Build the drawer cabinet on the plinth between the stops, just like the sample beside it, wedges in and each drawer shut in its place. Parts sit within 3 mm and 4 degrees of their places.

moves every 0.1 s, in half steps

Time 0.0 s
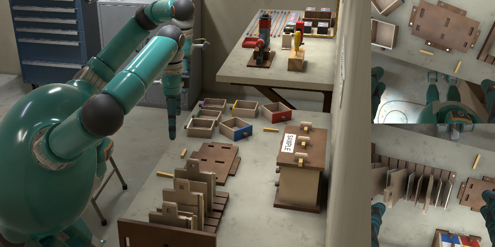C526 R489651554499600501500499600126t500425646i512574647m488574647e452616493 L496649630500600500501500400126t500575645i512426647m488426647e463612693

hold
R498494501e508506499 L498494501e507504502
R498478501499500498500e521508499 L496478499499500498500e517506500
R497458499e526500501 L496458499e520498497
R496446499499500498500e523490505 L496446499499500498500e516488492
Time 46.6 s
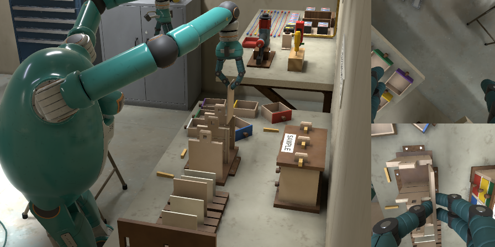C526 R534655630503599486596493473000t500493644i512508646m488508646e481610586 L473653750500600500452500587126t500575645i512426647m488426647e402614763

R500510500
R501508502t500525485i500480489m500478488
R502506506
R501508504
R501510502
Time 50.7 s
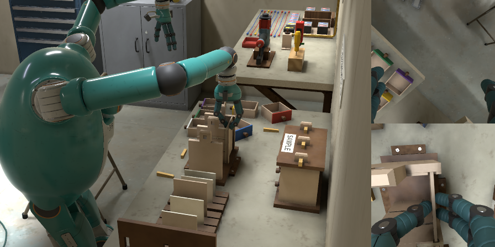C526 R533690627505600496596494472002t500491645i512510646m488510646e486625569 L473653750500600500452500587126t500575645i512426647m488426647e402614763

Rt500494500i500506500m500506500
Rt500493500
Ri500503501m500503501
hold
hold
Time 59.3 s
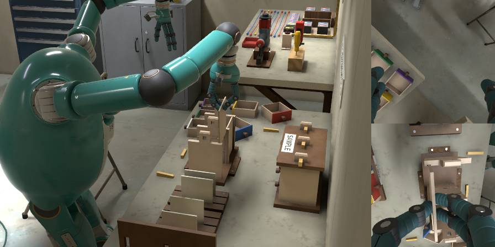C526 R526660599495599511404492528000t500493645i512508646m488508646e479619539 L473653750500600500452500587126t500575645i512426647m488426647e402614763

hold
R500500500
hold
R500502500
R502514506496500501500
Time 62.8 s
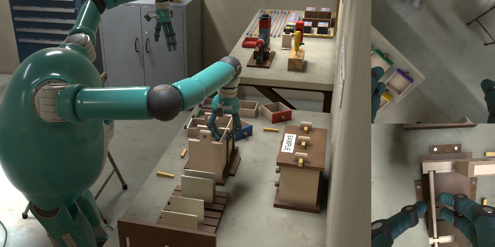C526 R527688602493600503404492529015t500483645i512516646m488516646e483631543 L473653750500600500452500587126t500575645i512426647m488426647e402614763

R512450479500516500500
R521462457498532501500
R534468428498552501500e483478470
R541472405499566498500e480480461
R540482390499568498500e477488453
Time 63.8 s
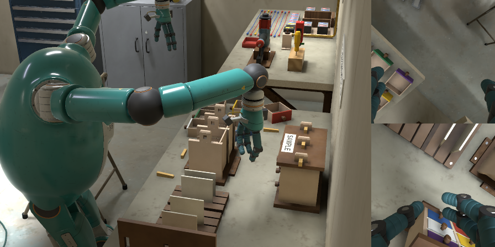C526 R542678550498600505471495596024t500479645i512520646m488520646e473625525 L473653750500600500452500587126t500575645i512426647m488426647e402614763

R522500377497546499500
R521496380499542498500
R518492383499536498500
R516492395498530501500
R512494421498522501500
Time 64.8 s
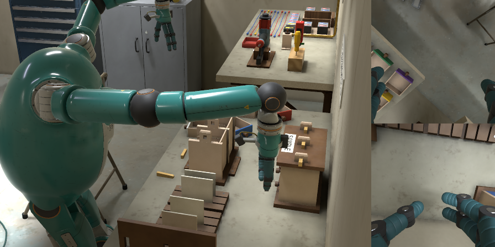C526 R548676514500600504511496599024t500478645i512520646m488520646e475627526 L473653750500600500452500587126t500575645i512426647m488426647e402614763

R500500500
hold
hold
B499500500
B492500496
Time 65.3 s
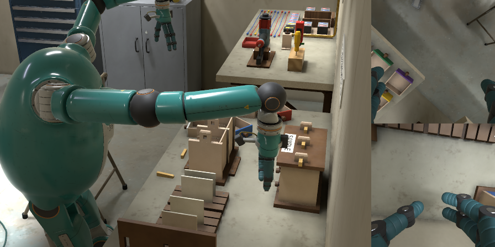C526 R547676514500600504511496599024t500479645i512520646m488520646e474627526 L473653750500600500452500587126t500575645i512426647m488426647e402614763

B479500488
B464500480
B452500474
B444501470
B442501468
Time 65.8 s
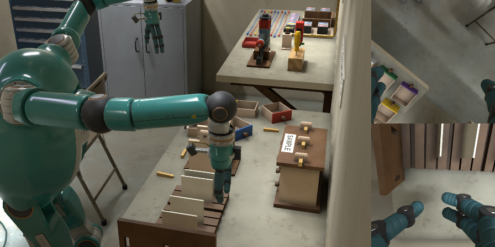C526 R518676501501600504518496598024t500479645i512520646m488520646e446627519 L462653742500600500458500591126t500575645i512426647m488426647e393614761

B443501469
B449501472
B459500477
B471500484
B486500492
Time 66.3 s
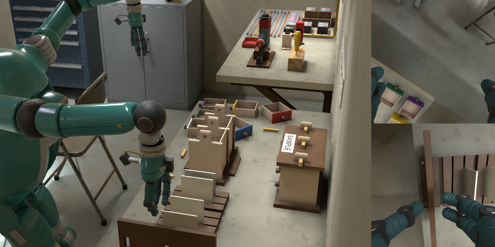C526 R478675489502600504528496596024t500478645i512520646m488520646e410627513 L446653734500600500468500595126t500575645i512426647m488426647e380614759

hold
hold
hold
hold
hold
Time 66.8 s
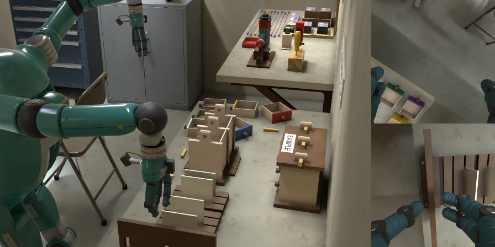C526 R479676489501600504528496596024t500479645i512520646m488520646e409627513 L447653734500600500468500595126t500575645i512426647m488426647e380614759

hold
hold
hold
hold
R496524499
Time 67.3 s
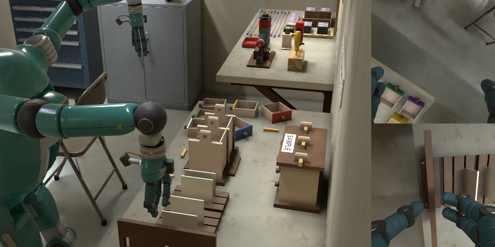C526 R479676489501600504528496596024t500479645i512520646m488520646e409627513 L447653734500600500468500595126t500575645i512426647m488426647e380614759

R495550498501500502500
R495564498
R500564500502500499500
R500560500
R500552500t500503500i500497500m500497500
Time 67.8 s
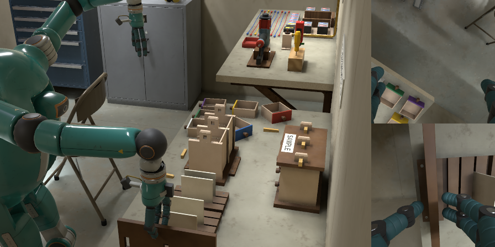C526 R478693489500600504528496596024t500479645i512520646m488520646e407635510 L447653734500600500468500595126t500575645i512426647m488426647e380614759

R500532500t500504500i500496500m500496500
R500514500t500504500m500496500
Rt500504500i500496500m500496500
Rt500504500i500496500m500496500
Rt500504500i500496500m500496500
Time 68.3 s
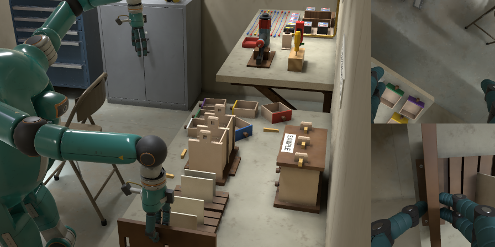C526 R478696489501600504528496596012t500485645i512514646m488514646e407637509 L447653734500600500468500595126t500575645i512426647m488426647e380614759

Rt500504500i500496500m500496500
Rt500502500i500496500m500495500
Rt500505498i500497499m500496499
Rt500516493i500489495m500489495
Rt500525486i500482491m500481491
R500496500t500527484i500480490m500479489
R500472500t500527484i500479490m500478489
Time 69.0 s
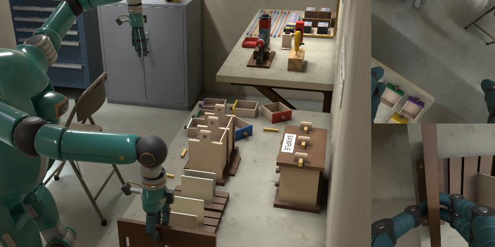C526 R478696489500600504528496596006t500488644i512511646m488511646e407637509 L447653734500600500468500595126t500575645i512426647m488426647e380614759

R502444506500502500500t500526485
R510424528502504495500
R521412552505508490500e491456499
R528404567508510487500e493452505
R531400574509510484500
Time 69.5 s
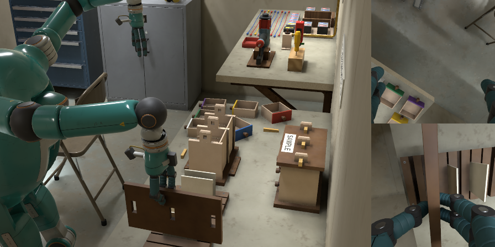C526 R483673500509599508533489594006t500488644i512511646m488511646e406627510 L447653734500600500468500595126t500575645i512426647m488426647e380614759

R532396578509510482500
R533402580509512484500
R531408587510514481500
R530418596513518476500
R529432604515520471500e478478491
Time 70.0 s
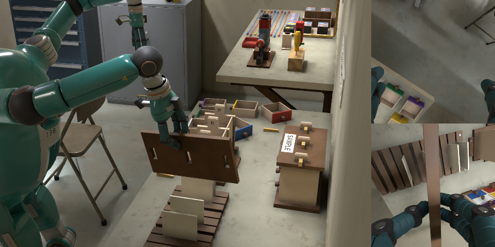C526 R493648525529594515543473586006t500488644i512511646m488511646e406618513 L447653734500600500468500595126t500575645i512426647m488426647e380614759

R525446612518524466500
R523464619520528461500
R521482624523528458500
R518498627525530457500
R516506628526532455500e501508497
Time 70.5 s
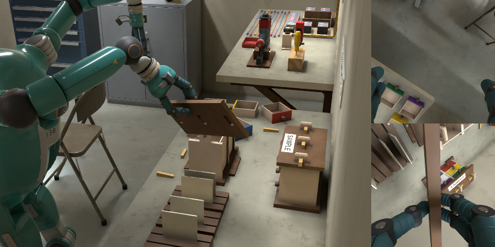C526 R499642555562576519548445568006t500488644i512511646m488511646e401618508 L447653734500600500468500595126t500575645i512426647m488426647e380614759

R516512628526530455500
R514514629524530455500
R514520624524530455500
R516524622524530455500
R519530619526532453500
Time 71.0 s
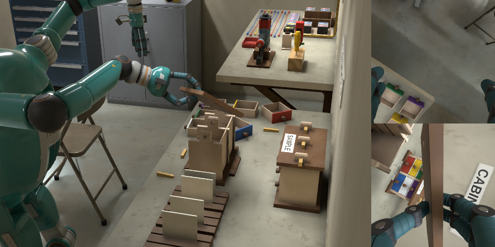C526 R504646589591541509534415541006t500489644i512512646m488511646e414626519 L447653734500600500468500595126t500575645i512426647m488426647e380614759

R518540621529534449500e584590623
R516558617528536448500e572602644
R515574609528536448500t500525486i500477489m500477488e551610662
R513580595526534453500e525606659
R510574581521530457500e502590654
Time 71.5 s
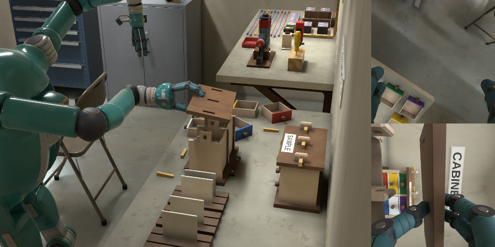C526 R509664621598495479497400509006t500489644i512512647m488511646e430653558 L447653734500600500468500595126t500575645i512426647m488426647e380614759

R504570560514520467500e488570623
R502558531509510482500
R503538508504504492500
hold
hold
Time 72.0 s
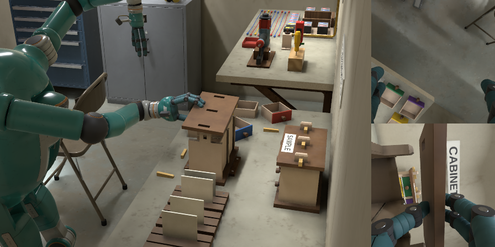C526 R509675627595485471485401504006t500489644i512512647m488511646e427665576 L447653734500600500468500595126t500575645i512426647m488426647e380614759

hold
R500500500
R501502497497500499500t500524487i500476487
R502506495495500498500
R502508495492500496500
R502510495492500494500
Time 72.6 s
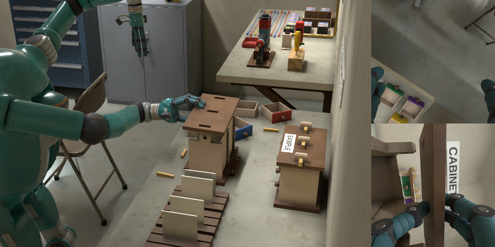C526 R509676626594483472484401506006t500489644i512512647m488511646e427666576 L447653734500600500468500595126t500575645i512426647m488426647e380614759

R502510495492500494500
R502510495492500496500
R501510497
R499510498
R500510500
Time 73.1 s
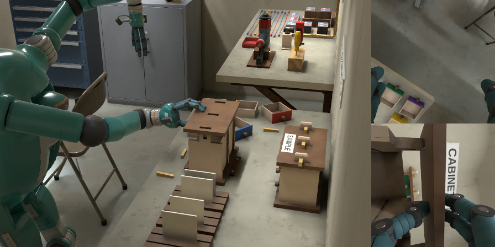C526 R510679625594479473482402512006t500489644i512512647m488511646e426668576 L447653734500600500468500595126t500575645i512426647m488426647e380614759

R500510500
hold
R498502501
hold
hold
R500500500
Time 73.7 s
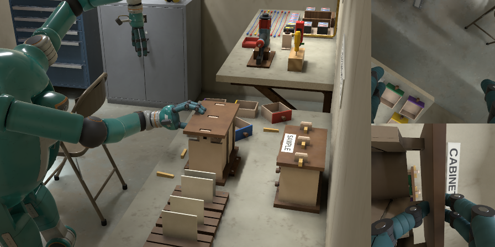C526 R510681625594479473482402511006t500489644i512512647m488511646e426669576 L447653734500600500468500595126t500575645i512426647m488426647e380614759

R502514499
R502528499
R500532500t500523488
R500526500
R500516500
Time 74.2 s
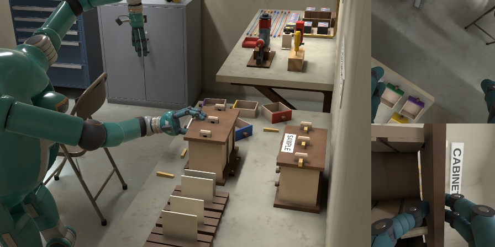C526 R510687625594479473481402511006t500489644i512512647m488511646e424672578 L447653734500600500468500595126t500575645i512426647m488426647e380614759

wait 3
R500500500500500500500t500512495i500487494m500488494
Rt500499500i500499500m500499500
Rt500498500i500501500m500501500
R500500500500500500500t500497500i500502500m500502500
Rt500497500i500503500m500503500
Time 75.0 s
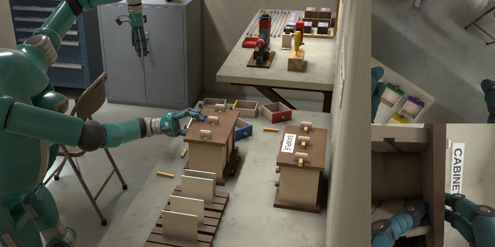C526 R510688625594479473482402511011t500486644i512514647m488513647e424673578 L447653734500600500468500595126t500575645i512426647m488426647e380614759

Rt500493500i500507499m500508499
Rt500494501
R500500500t500495501m500505500
Ri500502500
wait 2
Rt500499500
hold
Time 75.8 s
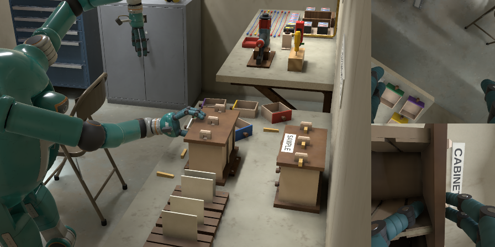C526 R510688625594479473482402511026t500478645i512521646m488521647e424673579 L447653734500600500468500595126t500575645i512426647m488426647e380614759

hold
R475500507e502496495
R451500511t500504500i500497500m500496500e502498489
R438500505498496505500i500496500m500495500e504498471
R436500493493494511500t500504500i500496500m500495500
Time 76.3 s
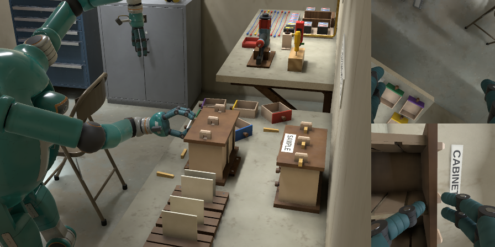C526 R499688627595481475484402512020t500481645i512518646m488517647e425672575 L447653734500600500468500595126t500575645i512426647m488426647e380614759

R441500466488488521500t500500501i500501500m500499500
R444500444485480531500t500506498i500496499m500495498
R450496424480474539500t500502500i500499500m500498500e502448361
R456496407474470547500t500508497i500494498m500494498e487420343
R466496393471464555500t500499501i500501501m500501501e465394330
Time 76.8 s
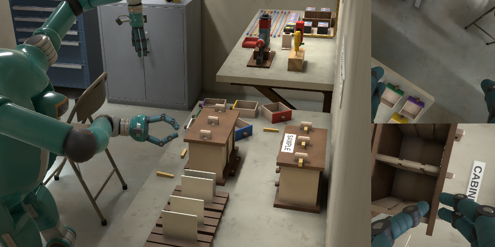C526 R486688609599514498514406530009t500487644i512514645m488512645e425661543 L447653734500600500468500595126t500575645i512426647m488426647e380614759

R477496387468462560500t500504499i500497499m500497499e439374335
R488498388468462560500t500497501i500501501m500503501e423366360
R497496395471464557500t500497501i500500501e416370396
R499500403474466554500t500497501e426378435
R504494416478472546500e444392467
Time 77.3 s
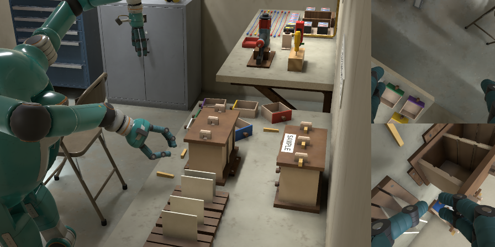C526 R483689580575563518541433562014t500484645i512515647m488515646e406628510 L447653734500600500468500595126t500575645i512426647m488426647e380614759

R506498428482476540500e462420490
R506496434483478536500
R507498430482478534500
R508502427483478536500
R509498425483478536500
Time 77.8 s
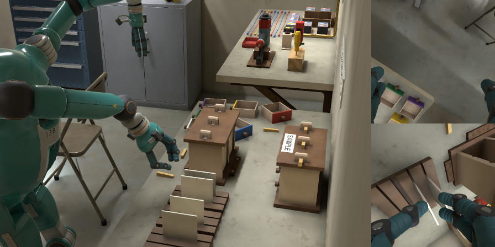C526 R485689560547586518545459579014t500484645i512515647m488515646e399613509 L447653734500600500468500595126t500575645i512426647m488426647e380614759

R509500423481476536500e513524500
R508502404480474539500e525538506
R510504386481472541500e534532518
R515498380482476534500e535522526
R513504381484480527500e538526529
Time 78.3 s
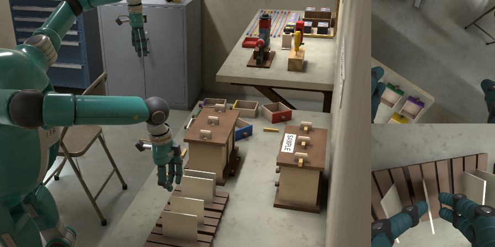C526 R487689532512599510534487593014t500484645i512515647m488515646e406620512 L447653734500600500468500595126t500575645i512426647m488426647e380614759

R512500392488486521500e536524530
R510506409491490516500e537526532
R506522440493494509500
R506520468495496504500
R502516487
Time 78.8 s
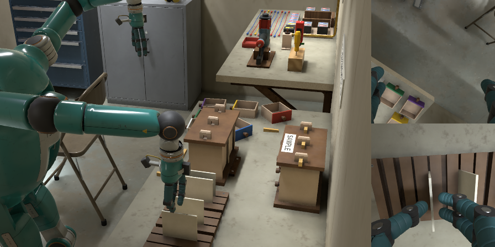C526 R488693514500600505528495596014t500484645i512515647m488515646e414627519 L447653734500600500468500595126t500575645i512426647m488426647e380614759

hold
R500500500
hold
hold
R502512499
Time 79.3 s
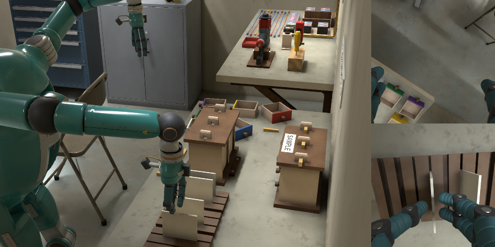C526 R488693514500600504528496596014t500484645i512515647m488515646e414627519 L447653734500600500468500595126t500575645i512426647m488426647e380614759

R503524501499500498500
R503530501
R500526500499500498500t500504500i500495500m500496500
R500518500
R500508500t500504500i500494500m500495500
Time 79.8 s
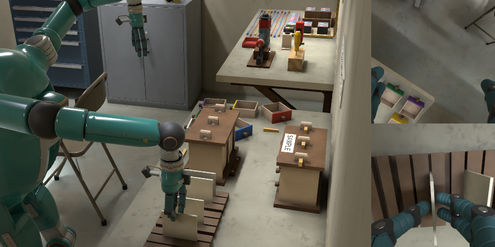C526 R488700514501600504528496596007t500488645i512511647m488512646e414630518 L447653734500600500468500595126t500575645i512426647m488426647e380614759

Rt500504500i500494500m500495500
Rt500504500i500494500m500495500
Rt500504500m500495500
Rt500501500i500498499m500499500
Rt500511494i500490495m500492496
Rt500521488i500482491m500484492
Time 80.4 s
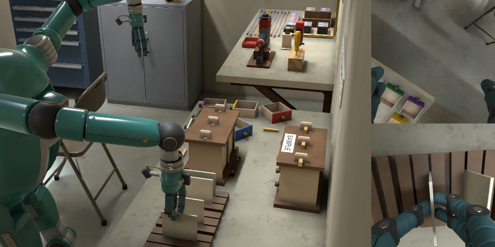C526 R488700514501600504528496596000t500491645i512507647m488507646e414630518 L447653734500600500468500595126t500575645i512426647m488426647e380614759

R500498500t500528482i500477487m500479488
R498474501t500526484
R495450504t500526484
R476440521497498499500
R451444541493496498500e451438464
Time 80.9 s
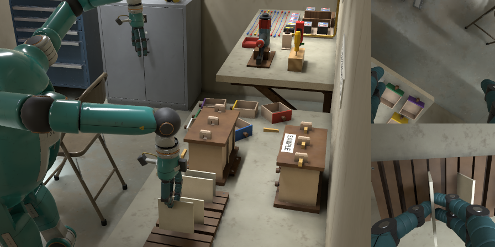C526 R485690517502600502527497596000t500492644i512506647m488507646e411625516 L447653734500600500468500595126t500575645i512426647m488426647e380614759

R431440556493496498500e437432461
R420438567493496498500e437440465
R418442580490490495500e442448474
R423452593483486493500e460456489
R434472608473478489500e487458511
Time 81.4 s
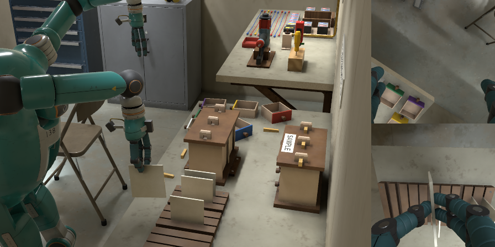C526 R465675538508599490518508598000t500492644i512506647m488507646e395609508 L447653734500600500468500595126t500575645i512426647m488426647e380614759

R447498621462470484500e519462536
R464518627457466479500e554466570
R478538629451462477500
R490550627449460476500
R497556622449458476500
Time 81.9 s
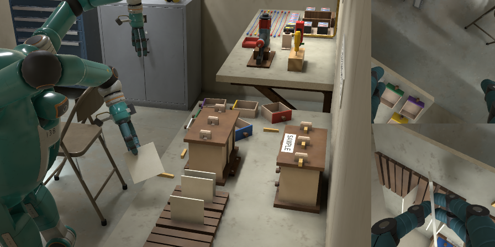C526 R459683572538582457491550586000t500492644i512506647m488507646e411602529 L447653734500600500468500595126t500575645i512426647m488426647e380614759

R500560619449458476500e586524682
R500562621448458474500
R503560622448458474500
R505562621449460476500
R515558620449460476500
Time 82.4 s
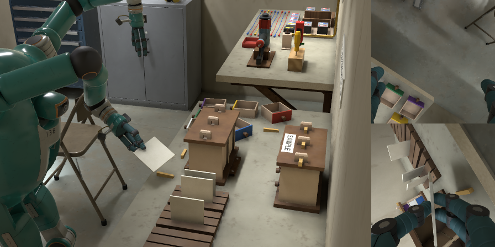C526 R461698605573543447482587546000t500492644i512506647m488507646e427616580 L447653734500600500468500595126t500575645i512426647m488426647e380614759

R523552619451462477500
R538546614459466481500e463580630
R556538610464470483500
R567528599472476487500
R573520587478480491500e475576538
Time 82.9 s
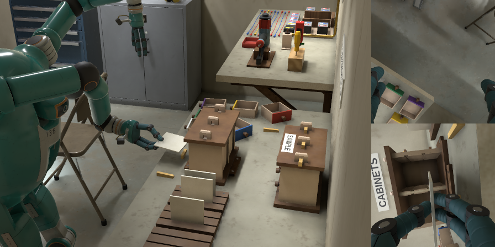C526 R474707635591512459491599509000t500492644i512506647m488507646e417638613 L447653734500600500468500595126t500575645i512426647m488426647e380614759

R565512558485486495500e493564505
R551506524492492496500e504544488
R530504506e506522487
hold
hold
